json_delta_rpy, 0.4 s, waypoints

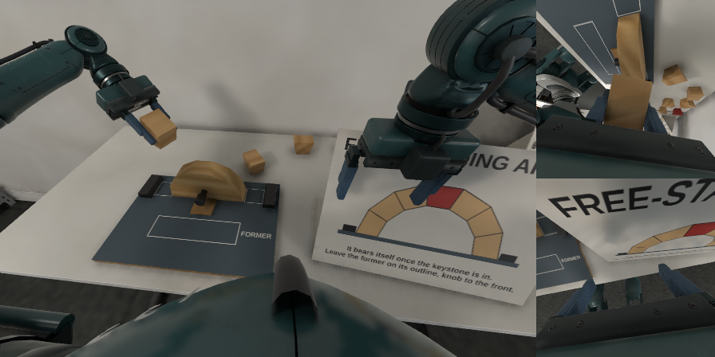R 327 -154 208, 0 0 -100, 0 -100 0, 110. L 483 298 195, -28 -61 -74, 90 -43 1, 50. Base. Camera 110 8 451, 69 7 -72, 9 -100 0

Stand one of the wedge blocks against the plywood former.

{"right": {"position": {"x": -0.2, "y": 0.0, "z": 0.0}}, "left": {"position": {"x": -14.1, "y": 55.2, "z": -56.5}, "rotation": {"roll": -10.4, "pitch": 5.4, "yaw": 24.6}, "grip": 0.36}}
